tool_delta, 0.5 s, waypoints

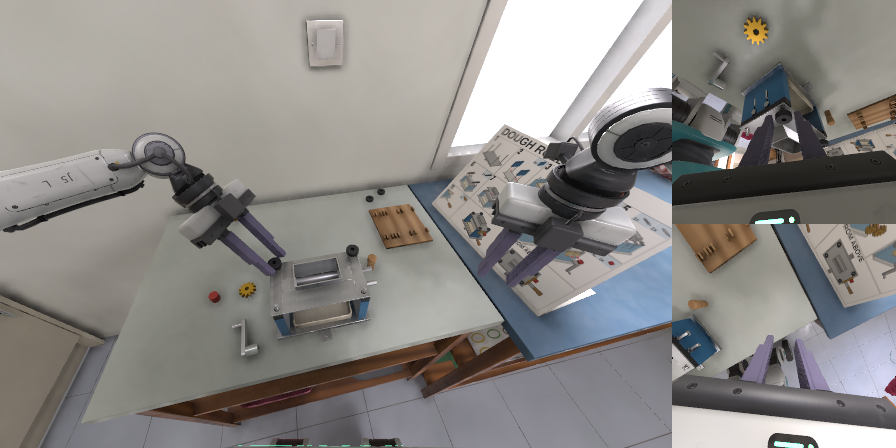R 291 350 217, 0 100 1, 89 0 -45, 36. L -131 388 270, 55 82 -18, 32 0 95, 36. Base. Head 0 46. Camera 527, 0 72 70, 100 0 0

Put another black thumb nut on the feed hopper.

R500500500 L501500470500501500500 B500500500 E499500
